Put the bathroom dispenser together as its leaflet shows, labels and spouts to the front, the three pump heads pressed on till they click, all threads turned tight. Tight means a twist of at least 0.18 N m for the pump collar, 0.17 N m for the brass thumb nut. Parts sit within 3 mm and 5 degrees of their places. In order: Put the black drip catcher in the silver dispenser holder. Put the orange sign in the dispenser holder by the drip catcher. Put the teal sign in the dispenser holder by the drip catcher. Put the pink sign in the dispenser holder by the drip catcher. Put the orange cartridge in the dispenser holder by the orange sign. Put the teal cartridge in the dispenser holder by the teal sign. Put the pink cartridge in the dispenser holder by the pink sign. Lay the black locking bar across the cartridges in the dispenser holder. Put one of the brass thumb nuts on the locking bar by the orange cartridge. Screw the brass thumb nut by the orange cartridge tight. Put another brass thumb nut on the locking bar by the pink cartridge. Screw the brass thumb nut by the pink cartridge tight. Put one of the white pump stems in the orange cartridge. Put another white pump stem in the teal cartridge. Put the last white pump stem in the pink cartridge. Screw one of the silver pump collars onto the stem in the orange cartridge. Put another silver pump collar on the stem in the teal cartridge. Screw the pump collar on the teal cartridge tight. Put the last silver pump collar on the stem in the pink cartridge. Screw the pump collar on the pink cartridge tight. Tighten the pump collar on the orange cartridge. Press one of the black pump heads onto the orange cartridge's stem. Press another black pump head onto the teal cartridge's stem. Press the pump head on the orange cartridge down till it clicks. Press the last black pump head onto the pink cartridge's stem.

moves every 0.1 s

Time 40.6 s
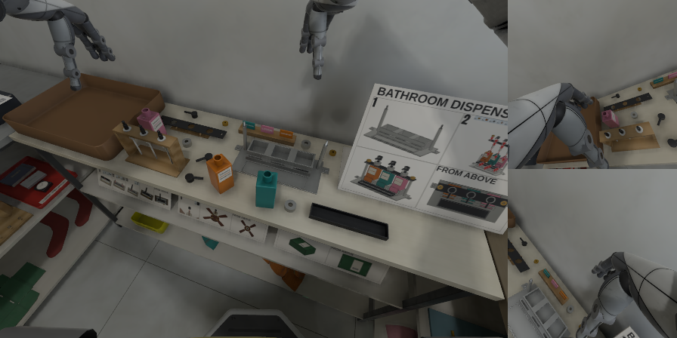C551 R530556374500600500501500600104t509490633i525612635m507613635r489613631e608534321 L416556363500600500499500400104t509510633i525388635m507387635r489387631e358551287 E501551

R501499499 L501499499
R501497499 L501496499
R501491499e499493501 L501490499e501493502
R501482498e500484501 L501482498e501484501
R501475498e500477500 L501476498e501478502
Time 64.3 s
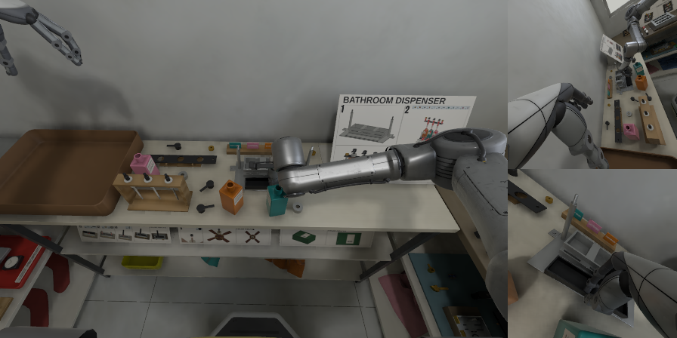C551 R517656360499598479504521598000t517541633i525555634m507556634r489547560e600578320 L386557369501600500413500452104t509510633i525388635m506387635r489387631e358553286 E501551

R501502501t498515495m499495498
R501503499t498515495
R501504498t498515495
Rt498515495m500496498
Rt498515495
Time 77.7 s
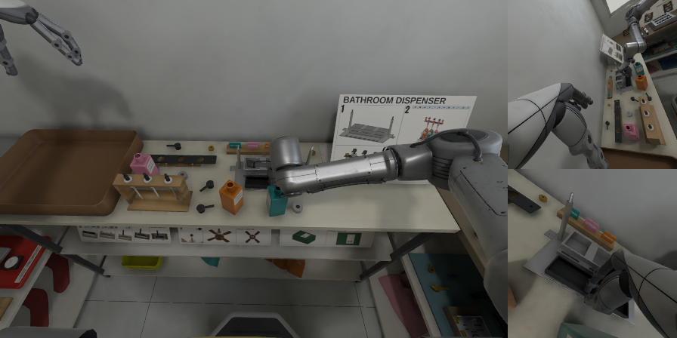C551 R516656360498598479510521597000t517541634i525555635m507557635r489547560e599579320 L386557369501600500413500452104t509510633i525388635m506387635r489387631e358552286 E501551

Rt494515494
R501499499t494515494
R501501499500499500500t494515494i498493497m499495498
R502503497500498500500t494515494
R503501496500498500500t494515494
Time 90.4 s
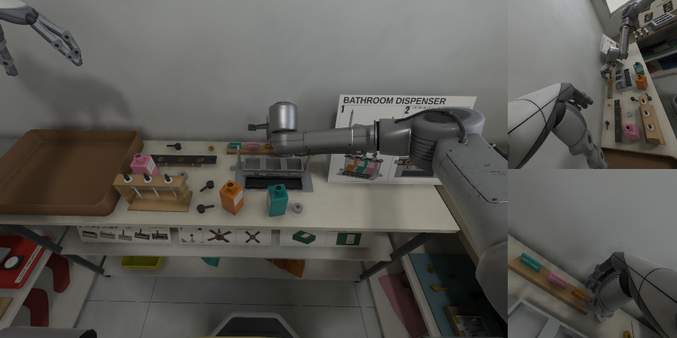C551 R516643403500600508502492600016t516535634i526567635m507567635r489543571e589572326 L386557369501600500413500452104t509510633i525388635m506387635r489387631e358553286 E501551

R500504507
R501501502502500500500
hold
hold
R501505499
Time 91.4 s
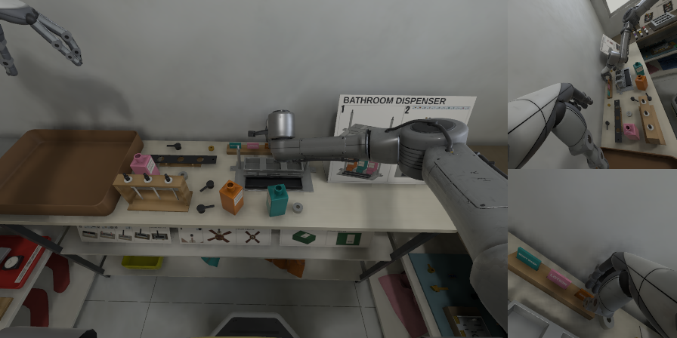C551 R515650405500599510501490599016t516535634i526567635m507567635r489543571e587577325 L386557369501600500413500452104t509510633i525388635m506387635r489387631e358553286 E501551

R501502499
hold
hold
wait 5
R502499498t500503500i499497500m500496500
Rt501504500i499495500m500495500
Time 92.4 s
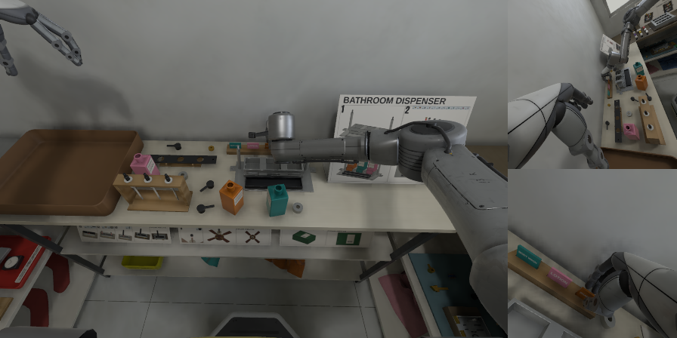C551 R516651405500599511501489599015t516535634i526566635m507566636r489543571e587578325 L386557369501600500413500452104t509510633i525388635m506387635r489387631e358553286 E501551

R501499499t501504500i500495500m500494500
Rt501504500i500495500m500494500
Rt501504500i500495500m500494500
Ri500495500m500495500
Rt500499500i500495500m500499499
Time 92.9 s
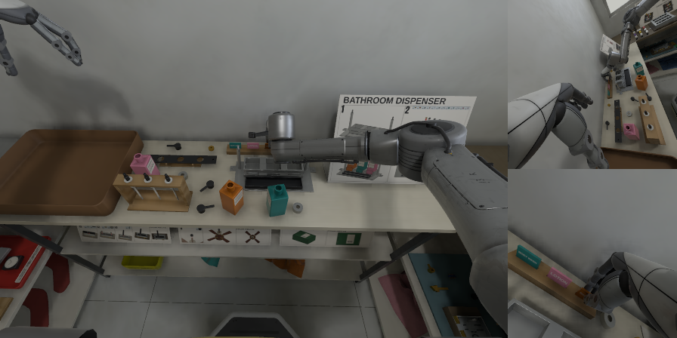C551 R516651405500599511501489599002t517540634i526559636m507558636r489543571e587578325 L386557369501600500413500452104t509510633i525388635m506387635r489387631e358553286 E501551

Rt500506498i499498499m499497498
Rt501513495i499496497m499494496r500500497
Rt502519493i498495497m499492496
Rt501516494r500500497
Rt501515494i498493497r500500497
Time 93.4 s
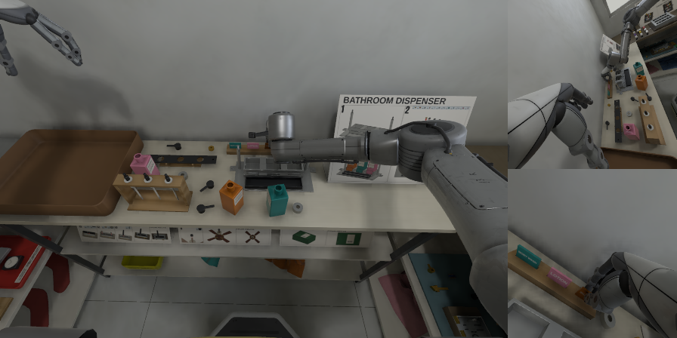C551 R516651405500599511501489599000t517542633i525558635m506557635r489543568e587578325 L386557369501600500413500452104t509510633i525388635m506387635r489387631e358553286 E501551

Rt501515495r500500497
Rt501514495r500500497
Rt501515495r500501497
R501497499t501515495r500501497
R501492499t501515495r500501497
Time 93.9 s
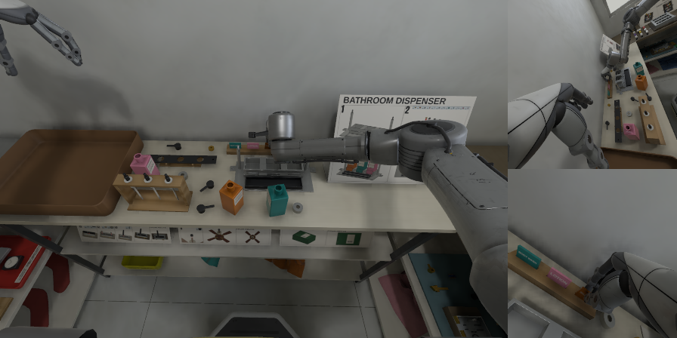C551 R516651405500599510501490599000t517542634i525558635m506557635r489544563e587578325 L386557369501600500413500452104t509510633i525388635m506387635r489387631e358553286 E501551

R501486499t500515495
R501481499t500515495r500501498
R499478495t500515495r499502499e502485504
R494477488t500514494
R489478478499500499500t500514494
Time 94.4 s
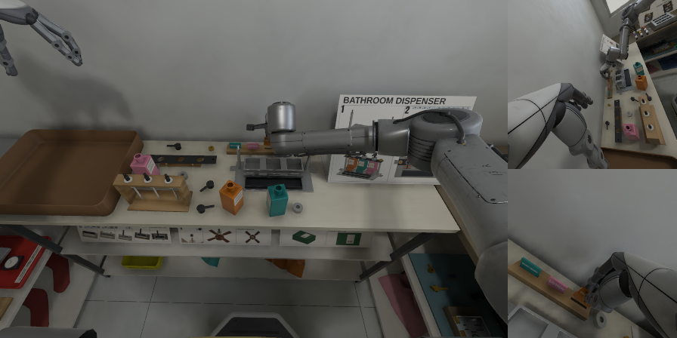C551 R514640402500599511502489599000t517542634i525558635m506557635r489547560e589572326 L386557369501600500413500452104t509510633i525388635m506387635r489387631e358553286 E501551

R482479467498500498500t500514494
R477483459498500497500t500514494e492491505
R475485456498500497500t500514495
R476492457498499497500t499515495
R478503459498499497500t499515495
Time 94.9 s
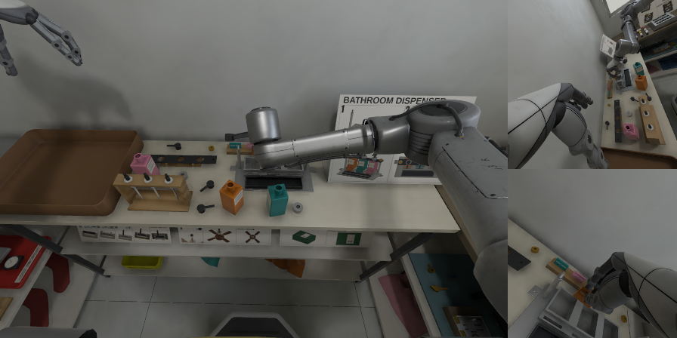C551 R503633383504600509501491600000t517542633i525558635m506556635r488547560e586569328 L386557369501600500413500452104t509510633i525388635m506387635r489387631e358553286 E501551

R482515467498500497500t499515495e482512502
R489526479t499515495e484515500
R494528488t499515495
R498522494t499515494
R500513497t499515494
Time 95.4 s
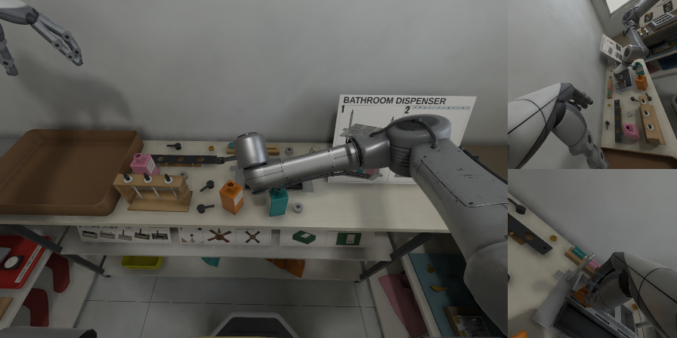C551 R497645373507600507500493600000t517542634i525558635m506557635r488547560e580577327 L386557369501600500413500452104t509510633i525388635m506387635r489387631e358553286 E501551

R501504498t499515494
Rt499514495
Rt498514495
Rt498514495i499493498
R501500500500498500500t498515495
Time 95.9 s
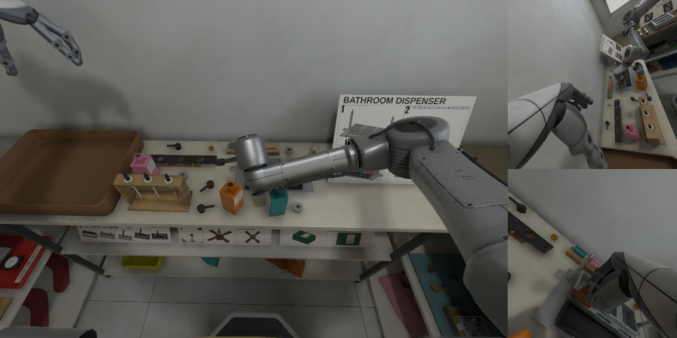C551 R497646373507600507500493600000t517542634i525558635m506557635r488547560e580578327 L386557369501600500413500452104t509510633i525388635m506387635r489387631e358553286 E501551

R501501501500494499500t498515494
R501501501499493499500t498515494
R501501500t498515494
R501501499t498514495
R501502499t498514495
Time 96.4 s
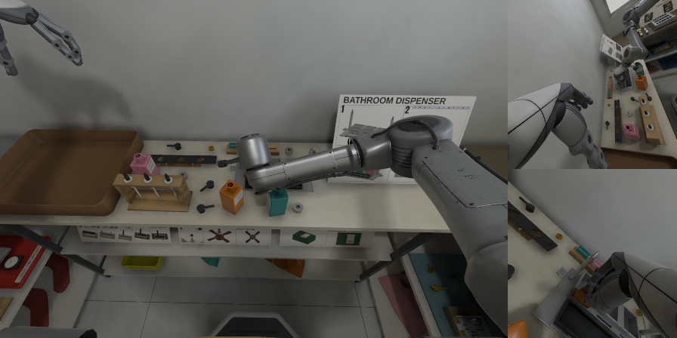C551 R497647373508599507493494600000t517542634i525558635m506557635r488547560e581577327 L386557369501600500413500452104t509510633i525388635m506387635r489387631e358553286 E501551

R501502499t498514495
R500502499t498515495
R500502498501500501500t498515495
R501503498501500502500t498515494m500493497
R503503499500500503500t497515494
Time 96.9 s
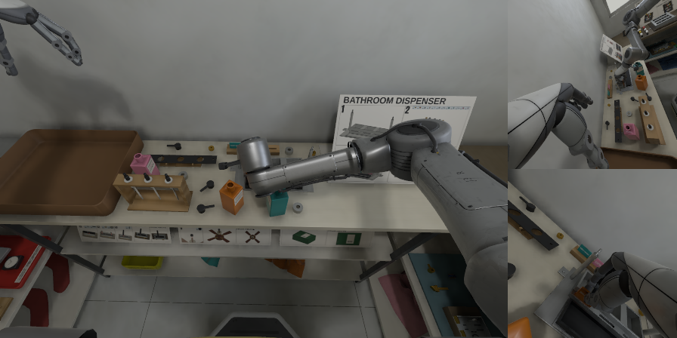C551 R497649373506600507493493600000t517542634i525558635m506557635r488547560e582579326 L386557369501600500413500452104t509510633i525388635m506387635r489387631e358553286 E501551

R503503499500500504500t497515494
R503504499500500504500t497514495
R502504499500500503500t497514495
R502502499500500502500t497514495e501499500
Rt497515494e500499500
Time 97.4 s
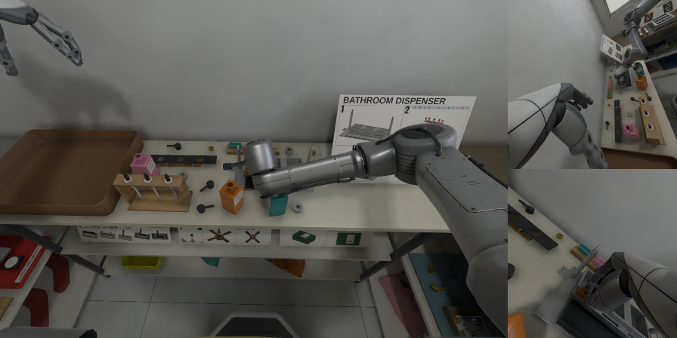C551 R498651374501600507494493600000t517542634i525558635m507557635r488547560e584580325 L386557369501600500413500452104t509510633i525388635m506387635r489387631e358553286 E501551

R501501499t497515494
Rt497515494
R501499499t497515494
Rt497515494
Rt497515495
Rt497515494
Rt497515494
Rt497515494
Rt497513495i499494497m499494497
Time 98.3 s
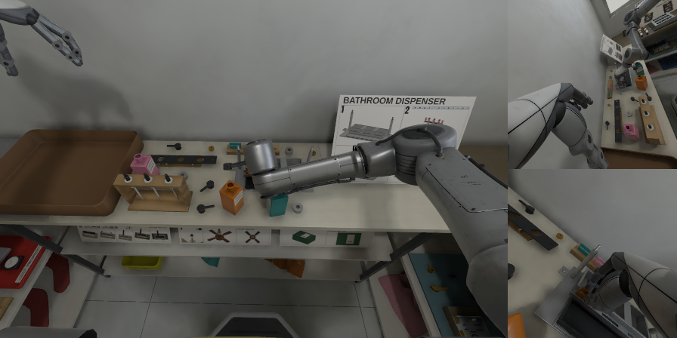C551 R498651374501600507494493600000t517542634i525558635m507556635r488547560e585580325 L386557369501600500413500452104t509510633i525388635m506387635r489387631e358553286 E501551

Rt499506498i499497499m500497499
Rt500499500i500501500m501500500
Rm500501500
Ri500501500
Rt500500499i500501500m500502500
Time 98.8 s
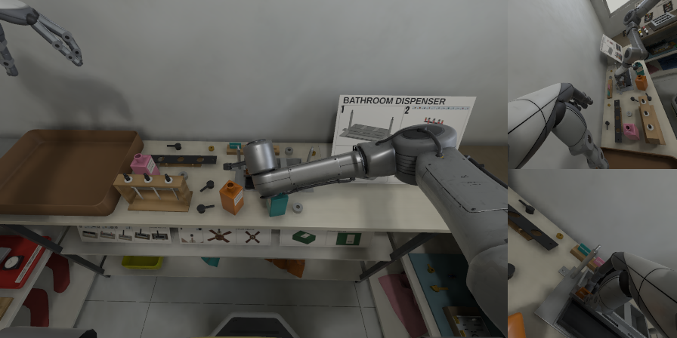C551 R498651373501600507494493600002t517540634i526559635m507557635r488547560e585580325 L386557369501600500413500452104t509510633i525388635m506387635r489387631e358553286 E501551

Rt500499500i500502500m500503500
Rt500497500i500504500m500505500
Ri500503500
Rt500499500i500503500m500503500r500499502
Rm500503500r500499505
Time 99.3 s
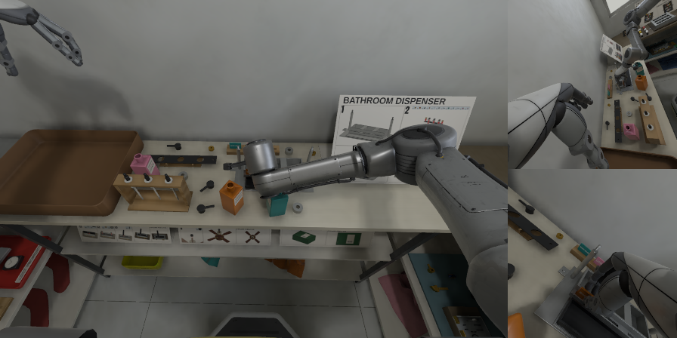C551 R498651373501600507494493600009t516537634i525563635m507563635r488546561e585580325 L386557369501600500413500452104t509510633i525388635m506387635r489387631e358553286 E501551

Rm500502500r500499506
Rt500500501r500499506
Rr501499505
Rr501498504
Rt500499500i500501500
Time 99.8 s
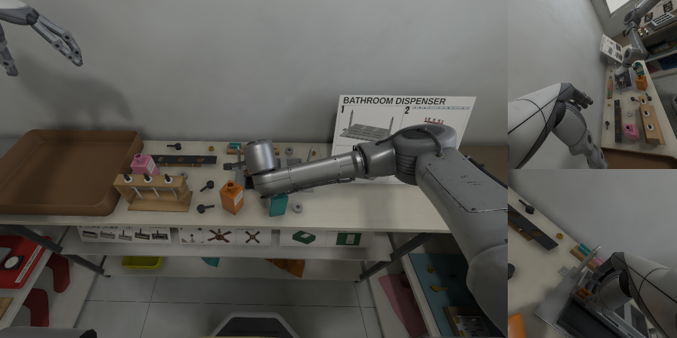C551 R498651373501600507494493600011t516537635i525564635m507564635r489544570e585580325 L386557369501600500413500452104t509510633i525388635m506387635r489387631e358553286 E501551

R500489499t500497500i500503500m500502500
R500475500i500502500r500500501
R499460503
R497448505e498469510
R493447514501501500500e491466512
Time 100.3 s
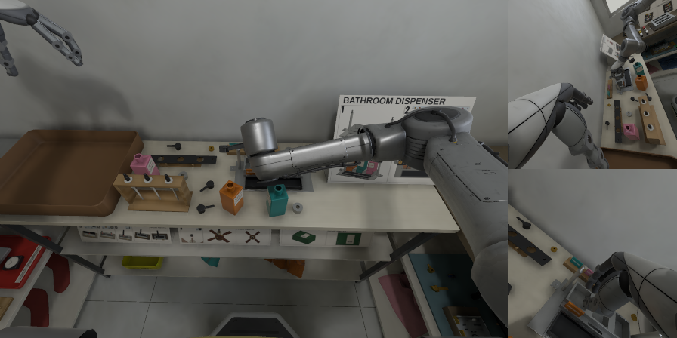C551 R497635375500600507494493600016t516534635i525566635m507566635r489543571e585572328 L386557369501600500413500452104t509510633i525388635m506387635r489387631e358553286 E501551

R488455525501502500500e482471512
R481476536501503500500e471486510
R476497546501503500500e460499508
R476515547502503500500e455509505
R478524544503503501500e454515502
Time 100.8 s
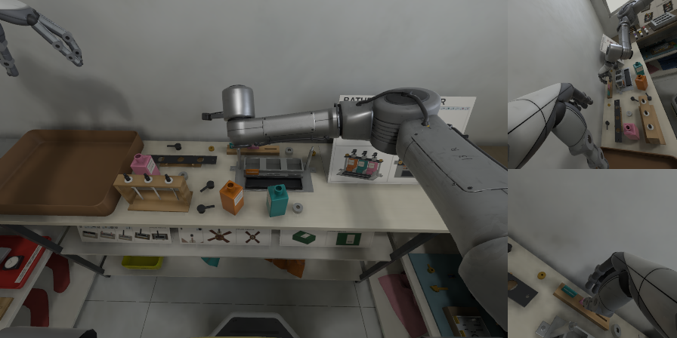C551 R485628398501600508499492600016t516534635i525566635m507566635r489543572e570565332 L386557369500600500413500452104t509510633i525388635m506387635r489387631e358553286 E501551

R484531533503503501500
R491536519
R496532508
R499524502
R501514500
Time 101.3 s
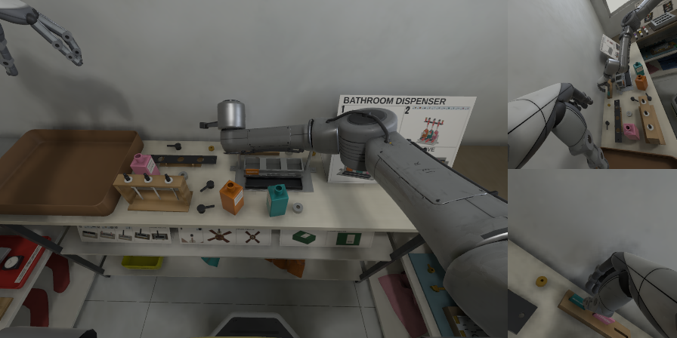C551 R481644406501600510501490600016t516534635i525566635m507566635r489543572e556575330 L386557368500600500413500452104t509510633i525388635m506387635r489387631e358553286 E501551

R501506499
hold
hold
R501505499
R501510498
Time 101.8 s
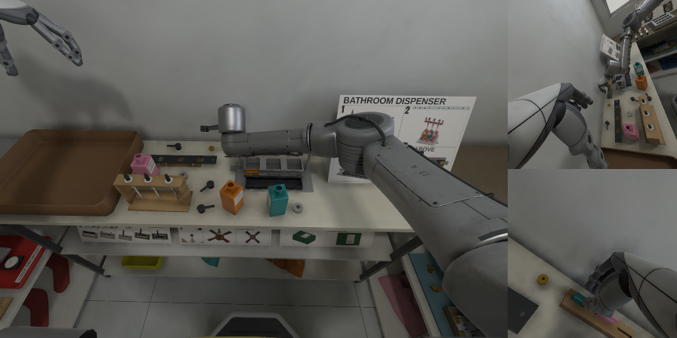C551 R481646406501599510501490599016t516534635i525566635m507566635r489543572e556577330 L386557369501600500413500452104t509510633i525388635m506387635r489387631e358553286 E501551

R501511498e493505498
R501509499
R501507499
R501506498
R501503498
